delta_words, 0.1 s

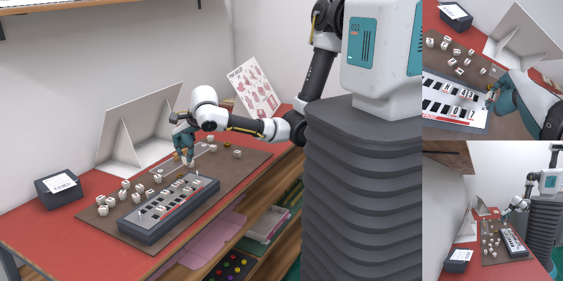R -121 501 1028, 2 100 -5, -69 5 72, 11, tips 15 29 124, 15 63 125, 7 45 62, -10 43 56, -22 41 51. Base. Camera 637, -3 40 92, 100 7 0

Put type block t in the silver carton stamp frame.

R left 39 down 9 near 54 tipaway 1 ccw 6 tipleft 1 close 11t501513496i502486496m500499501r500500500l501499501 B500500500
